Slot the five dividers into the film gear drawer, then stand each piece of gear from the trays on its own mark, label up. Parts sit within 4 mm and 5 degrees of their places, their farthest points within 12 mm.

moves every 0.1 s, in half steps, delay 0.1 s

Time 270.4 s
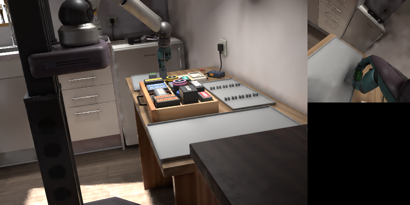C518 R505588675500600499495501600035t515522624i523572625m506572625r490540563l479539557e450477621

Rr500500497l500500498e547470476
Rr500500497l500500498e554470471
R499492496500502500500e548468471
R500478494500504500500r500501497l500501498
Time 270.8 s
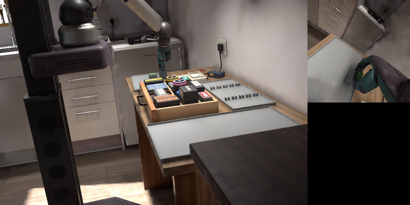C518 R505588675500600499495501600035t515522624i523572625m506572625r490540559l479540553e458472617

R502460487500514500500
R509444472500534500500
R515438454500554500500r500501499l500501499
R521440437500574500500
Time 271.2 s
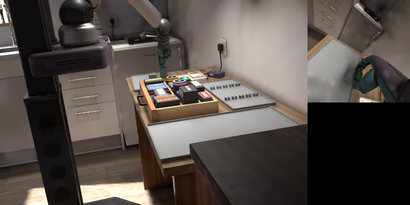C518 R506581672499600499509501600035t515522624i523572626m506572625r490541557l478541552e457464613

R526448427499586498500
R529456421499594498500r499501499l500500499
R528464419499598498500
R529470416500598500500
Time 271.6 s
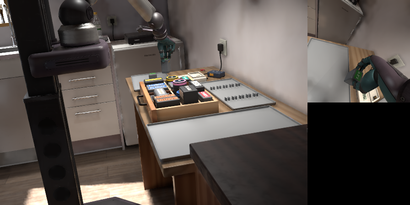C518 R510574661500600500553500585035t515522624i523572626m506572625r490542556l478542551e450454609

R529474416500598500500
R527476417498598501500
R528478419498598501500e511468467
R528480419498598501500e520474469
